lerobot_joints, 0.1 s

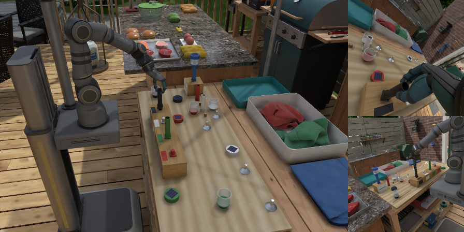R joints -11 -6 19 131 -45 53 103, 391 80 200, 3 0 -100, 70 -71 2, 20, tips 11 21 105, 20 53 106, 5 54 105. Torso joints 531. Base. Camera 220 -1162 872, 16 82 -55, 98 -19 0
{"j1.pos": -10.9, "j2.pos": -5.9, "j3.pos": 19.2, "j4.pos": 130.6, "j5.pos": -45.0, "j6.pos": 52.7, "j7.pos": 103.4, "grip.pos": 25, "thumb_x.pos": 11.4, "thumb_y.pos": 20.7, "thumb_z.pos": 104.6, "index_x.pos": 19.9, "index_y.pos": 53.2, "index_z.pos": 106.0, "middle_x.pos": 5.0, "middle_y.pos": 53.6, "middle_z.pos": 105.2, "t1.pos": 531.5, "forward.pos": 0.0, "left.pos": 0.0, "turn_left.pos": 0.0}

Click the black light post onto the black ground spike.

{"j1.pos": -14.3, "j2.pos": -2.9, "j3.pos": 22.8, "j4.pos": 124.8, "j5.pos": -44.1, "j6.pos": 56.6, "j7.pos": 103.1, "grip.pos": 45, "thumb_x.pos": 12.4, "thumb_y.pos": 10.7, "thumb_z.pos": 104.6, "index_x.pos": 19.9, "index_y.pos": 66.2, "index_z.pos": 105.0, "middle_x.pos": 5.0, "middle_y.pos": 64.6, "middle_z.pos": 105.2, "t1.pos": 531.6, "forward.pos": 0.1, "left.pos": -0.1, "turn_left.pos": 0.0}
